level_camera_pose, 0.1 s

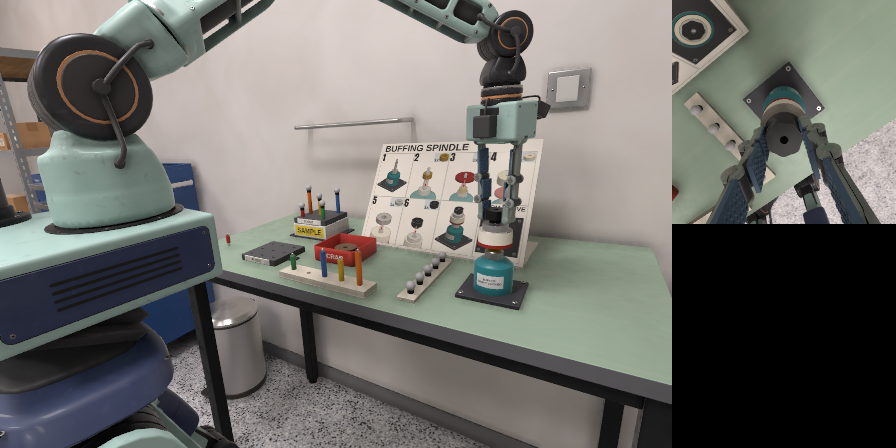R 278 165 633, 1 100 0, 53 0 -85, 35. Base. Camera 328, -2 26 96, 100 7 0
R570541408501600500553500415035 B500500500

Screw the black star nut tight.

R569541408501600500522500403000
